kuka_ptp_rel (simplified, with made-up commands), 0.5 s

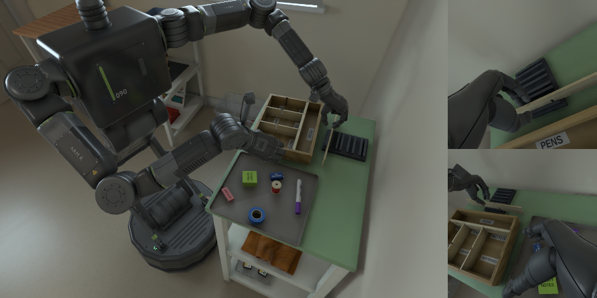R joints 55 1 -60 86 -125 67 -116, 422 206 967, -44 56 -70, 89 37 -26, 96, tips 15 -12 123, 21 106 124, 4 106 125, -13 107 122, -28 104 102. L joints 92 70 -114 88 55 -44 63, 515 499 889, -1 1 -100, -91 -43 0, 15, tips 15 -32 124, 24 -61 125, 6 -62 125, -10 -40 66, -21 -40 59. Torso joints 330. Base. Camera 739 -277 1565, -48 46 -74, 73 68 -5

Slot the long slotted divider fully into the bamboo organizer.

R: PTP_REL {A1 0.00, A2 0.01, A3 0.00, A4 0.07, A5 -0.03, A6 0.03, A7 0.05}
L: PTP_REL {A1 -1.43, A2 -1.67, A3 -0.11, A4 -4.52, A5 5.31, A6 5.85, A7 -9.22}
L: GRIP(14.6)
